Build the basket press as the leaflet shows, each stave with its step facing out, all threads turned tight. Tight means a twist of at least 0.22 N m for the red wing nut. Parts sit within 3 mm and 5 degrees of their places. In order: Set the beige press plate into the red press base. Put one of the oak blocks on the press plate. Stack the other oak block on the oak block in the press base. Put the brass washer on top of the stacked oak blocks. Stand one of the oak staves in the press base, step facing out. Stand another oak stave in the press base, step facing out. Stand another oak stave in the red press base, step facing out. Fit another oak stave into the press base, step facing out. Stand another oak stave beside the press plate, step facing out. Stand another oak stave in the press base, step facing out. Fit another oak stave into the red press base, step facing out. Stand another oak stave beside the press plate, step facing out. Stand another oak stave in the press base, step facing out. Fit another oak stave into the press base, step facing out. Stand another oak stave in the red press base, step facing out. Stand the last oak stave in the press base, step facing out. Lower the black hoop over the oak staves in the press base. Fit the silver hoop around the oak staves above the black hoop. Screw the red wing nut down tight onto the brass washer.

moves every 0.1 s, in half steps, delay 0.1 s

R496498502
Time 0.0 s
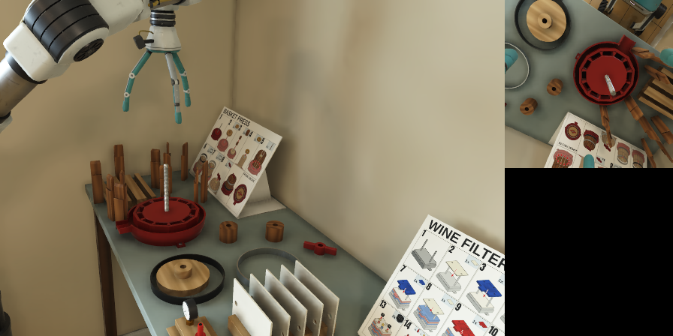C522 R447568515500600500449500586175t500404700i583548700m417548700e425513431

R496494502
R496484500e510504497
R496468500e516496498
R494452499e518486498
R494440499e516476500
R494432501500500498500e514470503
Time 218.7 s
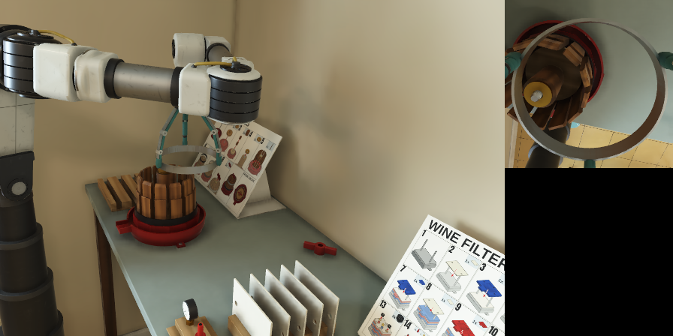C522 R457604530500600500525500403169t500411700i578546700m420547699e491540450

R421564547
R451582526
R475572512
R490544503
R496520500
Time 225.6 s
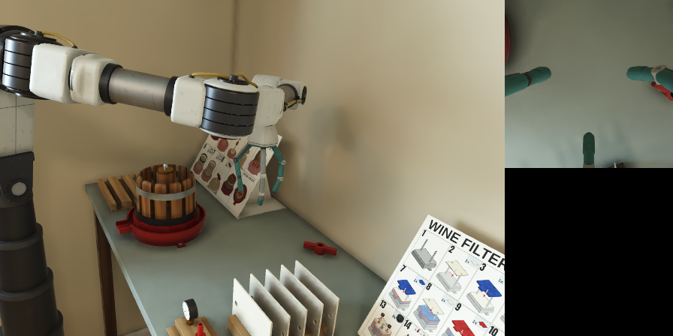C522 R513628525499600499591500460097t500446699i547527699m451528699e489545440

R633538470500446498500t500512500i489494500m510494500
R633536472500448498500t500512500i490494500m510494500
R633538470500452498500t500512500i490494500m510494500
R627546472500454498500t500505500i496497500m510494500
R615564473500458498500t500505500i496497500m504498500
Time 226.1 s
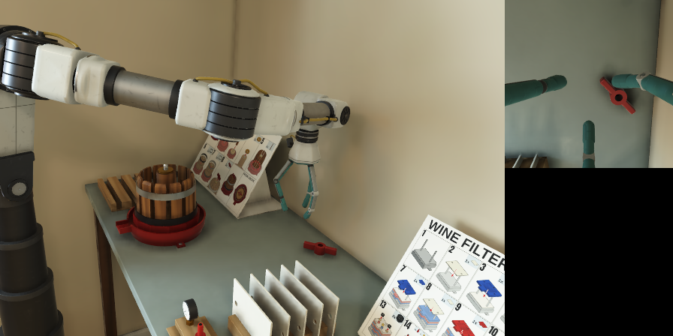C522 R542637519499600499600501495060t500466700i531518699m467519699e490549447

R592582479500464498500i497498500m504498500
R560590486500474498500t500507499i492495499m507496499
R529580493500484496500t500501500i499500500m501499500
R508550497500492496500t500499500m501500500
Ri502502501
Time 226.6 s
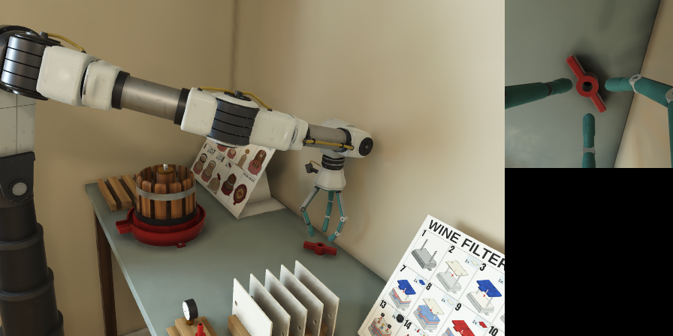C522 R558653516499600499599501516047t500471699i526515699m474515699e490557461

hold
hold
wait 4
R494494499
hold
hold
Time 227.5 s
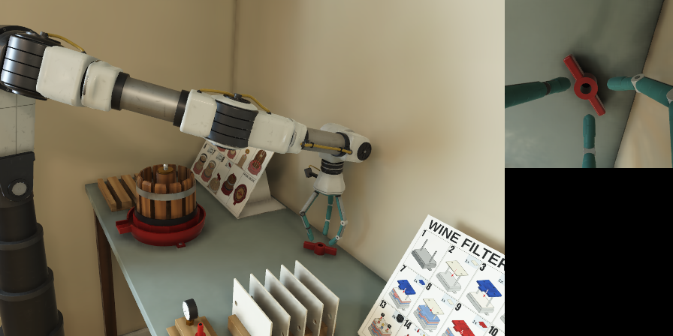C522 R558655516500600499599500516050t500469699i527516700m473516699e489558462

hold
R492514499
R490532499
R490546499
R494546499
R494532499
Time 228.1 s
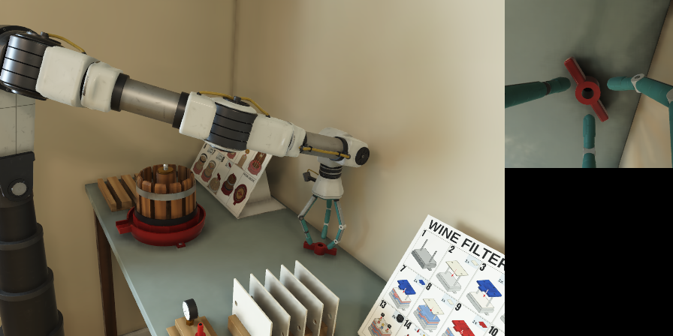C522 R557659515500600499599500516050t500469699i527516700m473516699e489560463

hold
hold
Rt500502500i497498500m502498500
Rt500508500i492495500m507496500
Rt500512500i489493500m510494500
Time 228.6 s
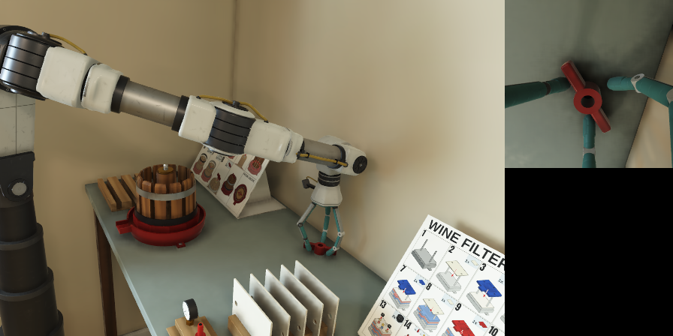C522 R557664515500600500599500516049t500469699i526516700m474516699e488562464

Rt500512500i489493500m510494500
Rt500499500i490494500m510494500
R496496500t500502499i495497498m503499499
Rt500508497i488493495m509497496
Rt500515495i483491492m515496494
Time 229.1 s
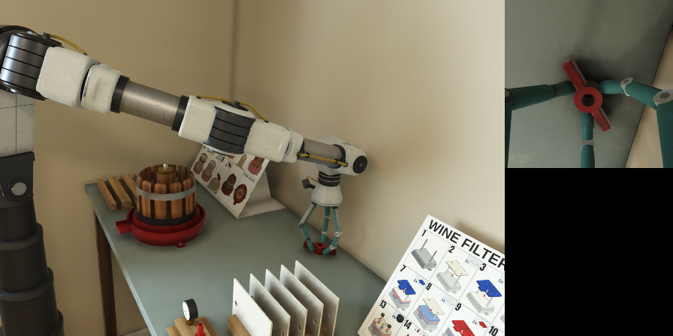C522 R557663515500600500599500516030t500477700i518509701m482508700e488562464

Rt500514496i481490492m517494494
R496494500i481489492
R494486499t500507499i486492495m512497497
R492458499
R488424501m512497496
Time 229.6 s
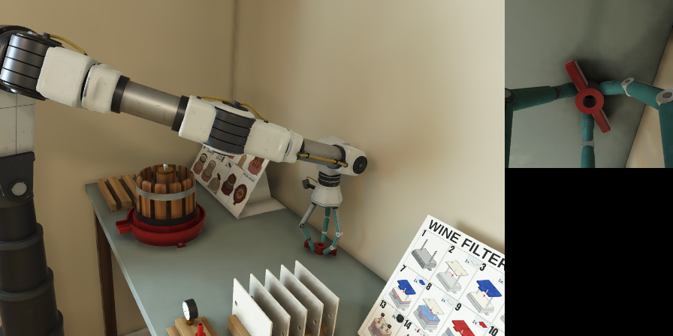C522 R557664515500600499599500516026t500481698i517510700m482509699e488562464

R474392504
R453376508t500508497i485491494m514496495
R426380513t500510497i483490493m516496495
R404392519t500511496i481489492m518495494e502448432
R383414523t500510497i480489492
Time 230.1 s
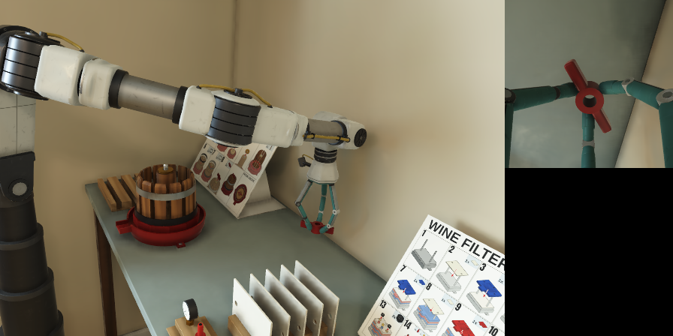C522 R551645517501600500599499516026t500482698i518510700m483510699e490553453

R371430526
R365442527i481489493
R363446527
R361446527
R361448527
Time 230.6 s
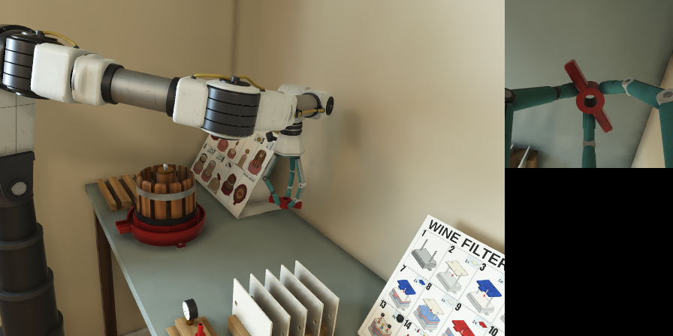C522 R527631522501600500599499516026t500482698i518510700m483510699e490546441

R361450527
R361450527i480490492
R361450527
R361448529e504488516
R363448529e506488523
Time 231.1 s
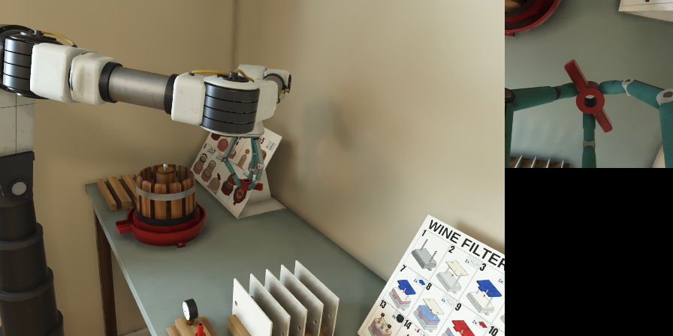C522 R499621528501600500599499516026t500482698i518510700m483510699e489544440

R363448527e507486535
R361450527
R361450527
R361450527m518495494
R363452527
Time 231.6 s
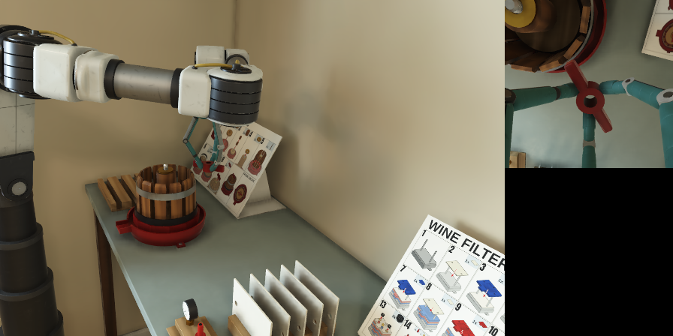C522 R471611534501600500599499516026t500482698i518510700m483510699e491541448

R365462527
R373476524
R406504517t500508498i479491493
R445526509
R478530502
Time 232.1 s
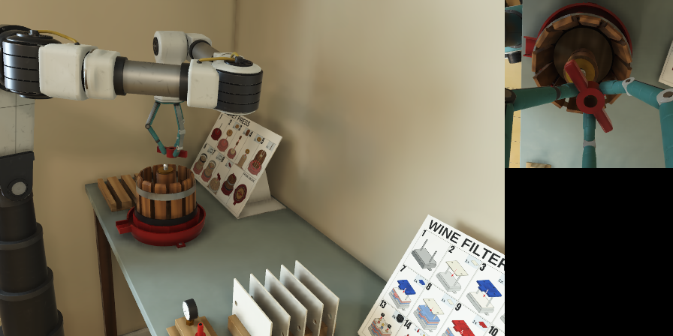C522 R445605539501600500599499517026t500482698i518510700m483510699e491541466

hold
R496504500
hold
hold
hold
hold
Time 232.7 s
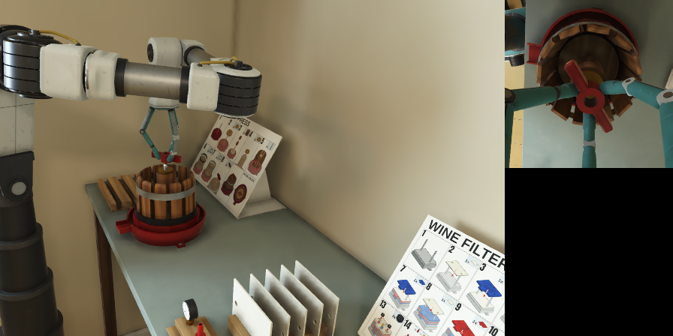C522 R442609539500600499599500516026t500482698i518510700m483510699e491543467

R498498500
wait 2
R498500500
R496502500
R496506500
R494508499t501507498i478491492m518496494
R494510499
R494508499
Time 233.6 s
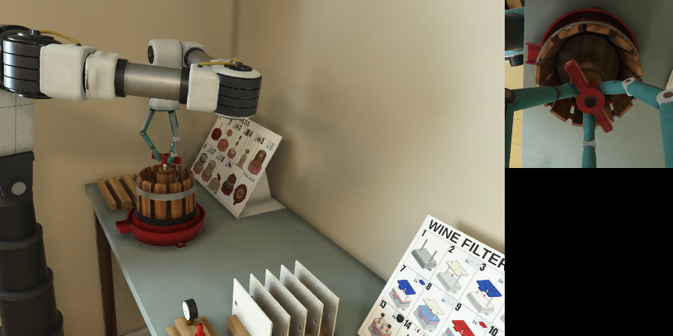C522 R442610539500600499599500516026t500482698i518510700m483510699e491544467

R496508500e501498490
R496508500
R498510502
R498510502
R498496500
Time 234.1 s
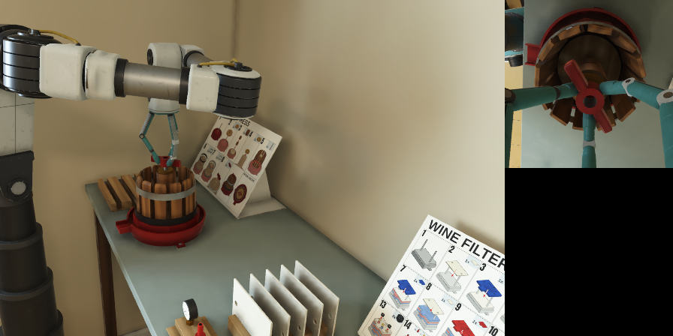C522 R442612539500600500599500516026t500482698i517510699m483510699e491544467

hold
hold
hold
hold
hold
R498498502500530500500t501506499i478492492m518497495
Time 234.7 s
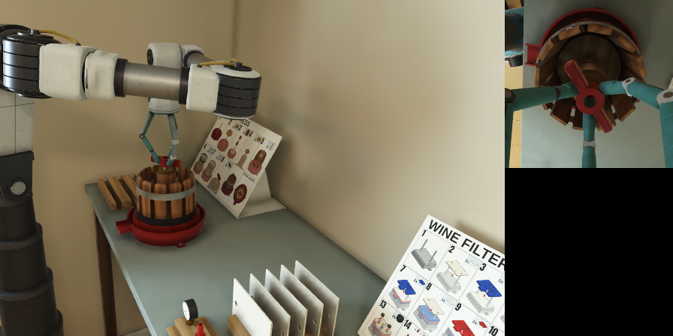C522 R442612539500600500599500516026t500482698i517510699m483510698e491544467

R498498502500562500500
R498498502500590500500
R498498504500598500500
R498498504500600500500
R498498504500602500500
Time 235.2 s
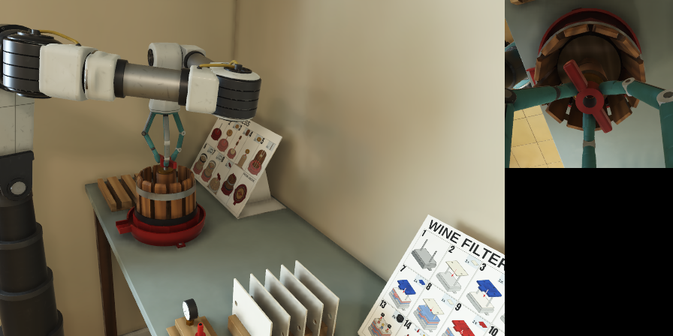C522 R442612539500600500595500469026t500481699i517510699m483510699e491545467

R498498502500602498500
R498498502500602498500
R498498502500602498500e501500494
R500498502500602500500
R500498502500602500500
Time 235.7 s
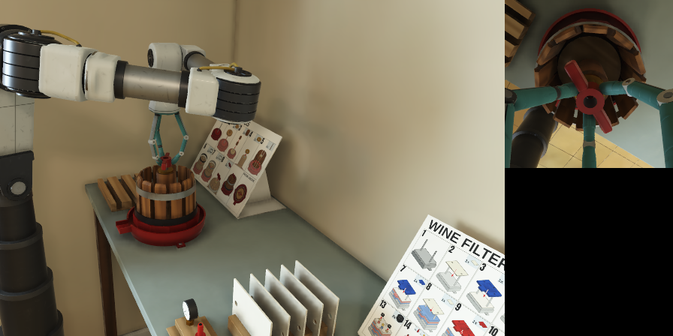C522 R442612540500600500551500414026t500482699i517510699m483510699e491546467

R500498502500600500500
R498498502500600498500
R498498500500602498500
R498498500500602500500e499500494
R498498500500596500500
